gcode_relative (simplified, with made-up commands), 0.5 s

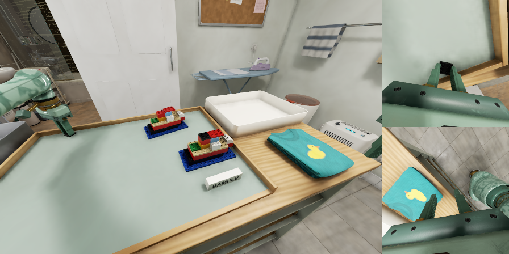R 557 -318 137, 0 -1 -100, -99 -16 0, 42. L 458 692 31, 0 0 -100, -5 100 0, 25. Base. Head 20 35. Camera 224 30 368, 77 28 -57, 34 -94 0

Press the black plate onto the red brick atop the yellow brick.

T2 G91 G1 X7.4 Y-15.0 Z41.5 A0.2 B-0.3 C-2.7 S0.0
